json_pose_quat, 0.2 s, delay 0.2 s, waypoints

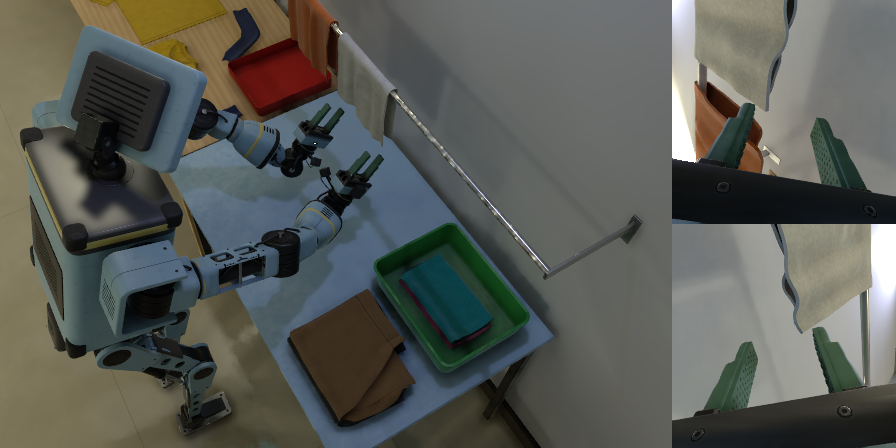R 708 -92 302, 69 0 73, -73 0 69, 51. L 706 115 299, 70 -1 72, 72 1 -70, 52. Base. Camera 47 -1034 1730, 27 47 -84, 86 -51 -1
{"right": {"position": [0.708, -0.092, 0.302], "rotation": [0.657, 0.261, 0.262, 0.657], "gripper": 0.051}, "left": {"position": [0.706, 0.115, 0.299], "rotation": [0.658, -0.259, 0.272, -0.653], "gripper": 0.052}, "base": [0.000, 0.000, 0.000]}

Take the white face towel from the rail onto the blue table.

{"right": {"position": [0.721, -0.089, 0.331], "rotation": [0.658, 0.259, 0.260, 0.657]}, "left": {"position": [0.719, 0.116, 0.328], "rotation": [0.659, -0.258, 0.270, -0.653]}}
